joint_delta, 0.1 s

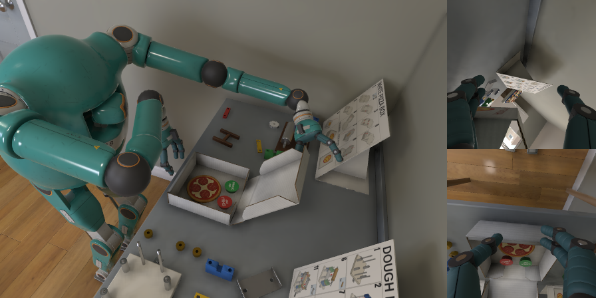R joints 99 25 -80 122 67 -94 19, 333 43 81, 28 0 -96, -14 99 -4, 62, tips 0 -40 146, 12 39 146, -12 39 147. L joints 85 34 -37 28 -62 55 -39, 776 119 180, 49 -78 -39, 64 1 77, 121, tips 0 69 146, 12 -68 146, -12 -69 147. Torso joints 451. Base. Camera 678 -566 798, -21 70 -68, 94 34 7

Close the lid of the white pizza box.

R484495464483465528497501t500500500i500500500m500501500 L509524492531506542564499t500501500i500501500m500501500 B500500500
